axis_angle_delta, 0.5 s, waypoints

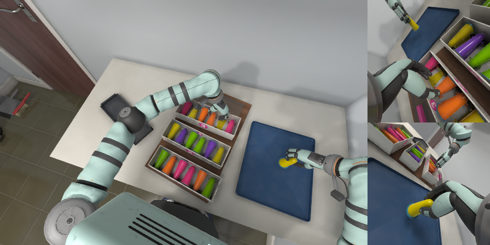R 478 -343 116, 5 6 -100, 45 89 8, 17, tips 13 25 104, 18 55 105, 3 55 105. L 590 -26 101, 3 24 -97, 7 97 24, 36, tips 12 -14 104, 18 -63 105, 4 -63 105. Base. Camera 237 -29 760, 39 17 -91, 31 -95 -5

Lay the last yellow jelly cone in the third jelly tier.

right position: -2.0 8.1 17.3; rotation: 0.79 -0.62 -0.01 30.0; gripper: 0.3; thumb: 0.1 1.0 -0.2; index: 0.0 -0.6 -0.2; middle: 0.0 -0.4 -0.1
left position: -1.4 -6.9 8.7; rotation: -0.61 0.53 0.59 33.2; gripper: 3.7; thumb: 0.0 0.0 0.0; index: 0.0 0.0 0.0; middle: 0.0 0.0 0.0
base: 0.0 0.0 0.0
